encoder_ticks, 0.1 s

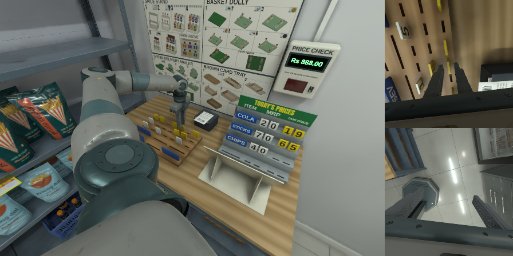R joints -15 130 20 118 -55 73 -144, 457 -390 351, 0 0 -100, 0 -100 0, 128. L joints 76 91 -91 92 -90 75 116, 420 698 69, 0 0 -100, 91 42 0, 27. Torso joints 766. Base. Head 57 41. Camera 99 72 640, 41 64 -65, 84 -54 0
1880,3527,2274,3396,1425,2883,404,128,2912,3086,1014,3096,1019,2902,3364,27,766,0,0,2048,2700,2510

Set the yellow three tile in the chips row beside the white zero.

1880,3526,2274,3396,1425,2883,404,128,2893,3080,1001,3088,1021,2868,3359,27,766,0,0,2048,2700,2510
